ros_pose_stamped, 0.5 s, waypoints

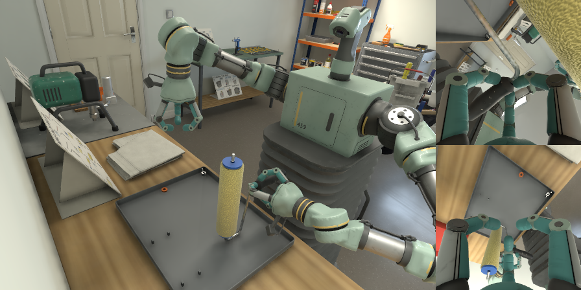R 520 -171 310, 1 -3 -100, -100 0 -1, 30, tips 0 -23 133, 20 12 132, -20 12 133. L 374 13 170, 0 -99 -12, 97 -3 25, 23, tips 0 17 129, 21 -10 131, -16 -6 131. Base. Camera 874 413 654, -57 -65 -50, -78 63 6
right_pose: {position: {x: 0.5204, y: -0.1713, z: 0.3097}, orientation: {x: 0.705, y: -0.709, z: 0.014, w: 0.006}}
right_gripper: {position: 0.0299}
right_thumb: {thumb_x: 0.0000, thumb_y: -0.0233, thumb_z: 0.1326}
right_index: {index_x: 0.0196, index_y: 0.0115, index_z: 0.1325}
right_middle: {middle_x: -0.0196, middle_y: 0.0117, middle_z: 0.1328}
left_pose: {position: {x: 0.3736, y: 0.0132, z: 0.1698}, orientation: {x: 0.593, y: 0.458, z: -0.405, w: 0.524}}
left_gripper: {position: 0.0226}
left_thumb: {thumb_x: 0.0000, thumb_y: 0.0169, thumb_z: 0.1285}
left_index: {index_x: 0.0212, index_y: -0.0099, index_z: 0.1315}
left_middle: {middle_x: -0.0163, middle_y: -0.0065, middle_z: 0.1306}
base: {forward: 0.0000, left: 0.0000, turn_left: 0.000}

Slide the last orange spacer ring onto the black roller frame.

right_pose: {position: {x: 0.5355, y: -0.2494, z: 0.2203}, orientation: {x: 0.705, y: -0.709, z: 0.006, w: 0.003}}
right_gripper: {position: 0.0295}
right_thumb: {thumb_x: 0.0000, thumb_y: -0.0230, thumb_z: 0.1326}
right_index: {index_x: 0.0202, index_y: 0.0119, index_z: 0.1331}
right_middle: {middle_x: -0.0190, middle_y: 0.0112, middle_z: 0.1320}
left_pose: {position: {x: 0.3740, y: 0.0125, z: 0.1705}, orientation: {x: 0.593, y: 0.459, z: -0.405, w: 0.524}}
left_gripper: {position: 0.0078}
left_thumb: {thumb_x: 0.0010, thumb_y: 0.0149, thumb_z: 0.1278}
left_index: {index_x: -0.0029, index_y: -0.0039, index_z: 0.1164}
left_middle: {middle_x: 0.0032, middle_y: -0.0053, middle_z: 0.1177}
base: {forward: 0.0001, left: 0.0001, turn_left: 0.000}
